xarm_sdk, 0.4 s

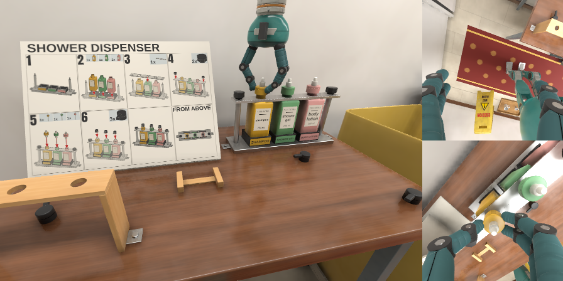R 571 -376 167, 1 0 -100, -83 -56 -1, 24, tips 0 -21 145, 12 21 146, -12 20 146. L 343 380 352, 0 0 -100, 0 -100 0, 126, tips 0 75 145, 12 -74 147, -12 -74 147. Base. Head -27 27. Camera 190 -42 264, 79 -40 -45, -45 -89 0
right.set_servo_cartesian([570.5, -376.1, 167.4, -179.6, -0.1, -56.0])
right.set_gripper_position(164)
right.move_thumb(0.0, -20.9, 145.1)
right.move_index(11.5, 21.1, 146.4)
right.move_middle(-11.5, 19.9, 146.5)
left.set_servo_cartesian([343.5, 379.7, 351.7, 179.9, 0.0, 0.0])
left.set_gripper_position(850)
left.move_thumb(0.0, 75.1, 145.4)
left.move_index(11.5, -74.1, 146.5)
left.move_middle(-11.5, -74.1, 146.5)
base.move(0.0, 0.0, 0.0)
head.move(-27.0, 27.0)

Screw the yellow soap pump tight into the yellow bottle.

right.set_servo_cartesian([571.0, -377.4, 167.2, -179.7, 0.3, -106.9])
right.set_gripper_position(66)
right.move_thumb(0.0, -8.6, 140.7)
right.move_index(11.5, 10.8, 143.4)
right.move_middle(-11.5, 9.5, 143.3)
left.set_servo_cartesian([343.3, 379.7, 351.7, 179.9, 0.0, 0.0])
